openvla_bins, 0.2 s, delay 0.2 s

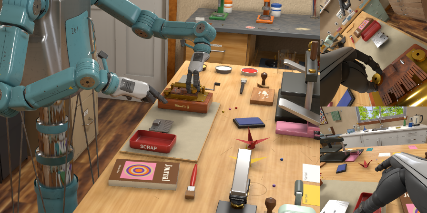R -41 -22 1625, 32 37 87, 92 11 -38, 72, tips 15 -12 123, 16 106 124, 6 44 75. L 125 -66 1993, -2 93 36, 24 -35 91, 1, tips 1 -35 124, 28 -58 125, 6 -44 69. Base. Camera 755, 2 -93 -36

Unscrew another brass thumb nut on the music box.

128 128 128 128 128 128 190 128 128 128 128 128 128 128 128 128 128 128 128 128 128 128 0 130 128 128 126 126 128 128 128 129 128 128 128
